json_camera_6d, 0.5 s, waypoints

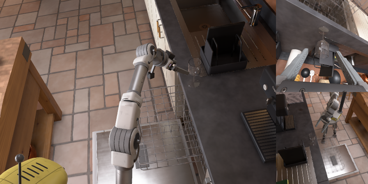R 191 -112 1145, 66 16 74, -53 -60 60, 80. Camera 1386, -12 -64 -76
{"arm": {"position": [0.191, -0.112, 1.145], "rotation": [-0.541, 0.781, 0.312, -0.527, -0.604, 0.598], "gripper": 0.080}}

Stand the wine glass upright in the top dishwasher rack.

{"arm": {"position": [0.258, -0.108, 1.212], "rotation": [-0.518, 0.776, 0.360, -0.512, -0.618, 0.597], "gripper": 0.080}}
